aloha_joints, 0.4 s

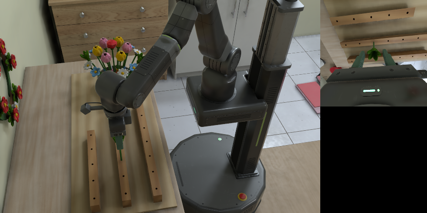R joints -43 39 71 0 70 44, 509 335 165, 0 0 -100, 0 -100 0, 53. Torso joints 436. Base. Camera 505 1095 1030, -12 -71 -69, -98 17 0
[-0.757, 0.687, 1.234, 0.003, 1.222, 0.760, 0.48, 0.436, 0.000, 0.000, 0.000]

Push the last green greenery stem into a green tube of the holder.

[-0.757, 0.694, 1.249, -0.001, 1.199, 0.761, 0.48, 0.436, 0.000, 0.000, 0.000]
